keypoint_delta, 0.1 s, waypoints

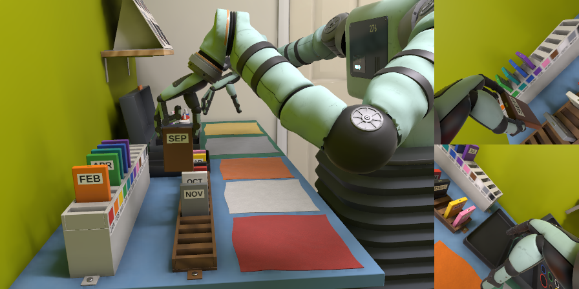R 9 166 1046, 0 100 0, -100 0 -5, 81, tips 13 -10 103, 18 89 104, 3 90 105. L -78 143 654, -2 100 -1, 100 2 5, 33, tips 13 -8 105, 13 -71 106, 5 -37 53. Base. Camera 345, -1 25 97, 100 3 0

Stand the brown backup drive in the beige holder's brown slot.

R500500500500500500500500500t500500500 L468500578489499503519501505t502479497i502521497m500500500 B500500500
